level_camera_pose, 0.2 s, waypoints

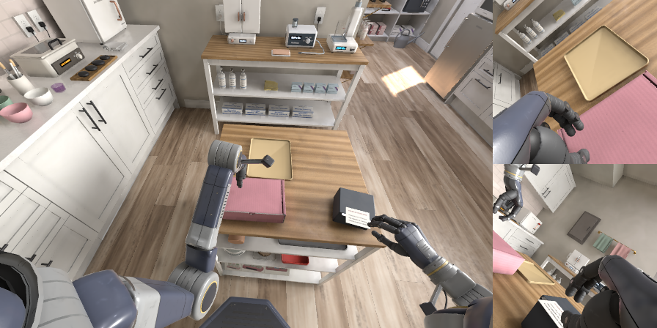R 387 589 238, -35 67 65, -32 -74 59, 18, tips 15 30 124, 23 63 125, 6 63 125, -10 40 66, -22 39 60. L -21 564 401, 3 99 -12, -8 -12 -99, 24, tips 15 -27 124, 23 -67 126, 6 -66 125, -10 -40 66, -21 -39 60. Base. Head 4 50. Camera 1511, 0 77 64, 100 0 0
R597647309465567565468426559018t500500500i500500500m500500500r500500500l500500500 L495641350503599488492488401024t500500500i500500500m500500500r500500500l500500500 B500500500 E500500

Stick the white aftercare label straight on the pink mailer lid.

R597648309465567566468426559018t500501500r500499500 Lt499500500i500501499m500501499l501500500 E499500
